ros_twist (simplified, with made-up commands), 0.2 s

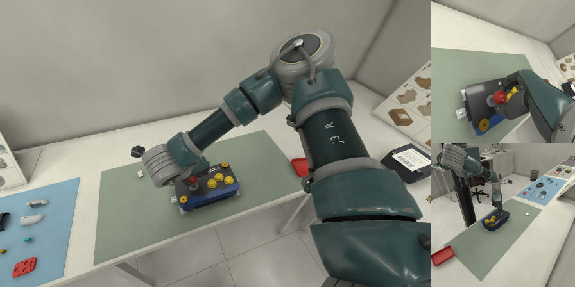R 471 -75 101, 0 0 -100, 68 -73 0, 26, tips 14 25 124, 24 67 125, 6 66 125, -10 43 56, -22 42 50. Base. Head -20 46. Camera 128 -30 608, 65 -24 -72, -34 -94 0

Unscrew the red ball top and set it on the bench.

twist: {linear: {x: 0.001, y: 0.004, z: -0.001}, angular: {x: -0.01, y: -0.01, z: 2.20}}
gripper: {position: 0.011}
thumb: {thumb_x: 0.000, thumb_y: 0.000, thumb_z: 0.000}
index: {index_x: 0.000, index_y: 0.000, index_z: 0.000}
middle: {middle_x: 0.000, middle_y: 0.000, middle_z: 0.000}
ring: {ring_x: 0.000, ring_y: 0.000, ring_z: 0.000}
little: {little_x: 0.000, little_y: 0.000, little_z: 0.000}
cmd_vel: {linear: {x: 0.000, y: 0.000}, angular: {z: 0.00}}
head: {pan: 0.00, tilt: 0.00}
